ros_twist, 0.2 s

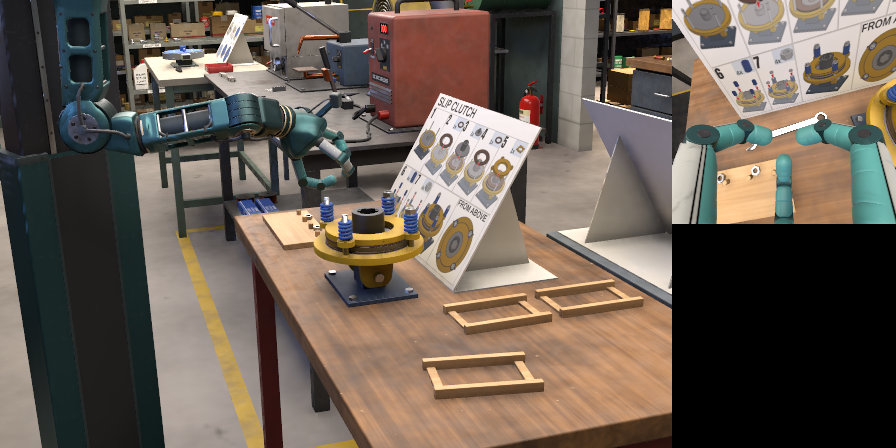R 258 379 144, 30 61 -74, 42 -78 -47, 30, tips 0 -23 137, 20 12 136, -20 12 137. Base. Camera 1456 -641 529, -74 61 -29, 65 76 -4

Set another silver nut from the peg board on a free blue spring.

twist: {linear: {x: -0.226, y: 0.053, z: -0.087}, angular: {x: -0.16, y: 0.22, z: 0.36}}
gripper: {position: 0.030}
thumb: {thumb_x: 0.000, thumb_y: 0.000, thumb_z: 0.000}
index: {index_x: 0.000, index_y: 0.000, index_z: 0.000}
middle: {middle_x: 0.000, middle_y: 0.000, middle_z: 0.000}
cmd_vel: {linear: {x: 0.000, y: 0.000}, angular: {z: 0.00}}
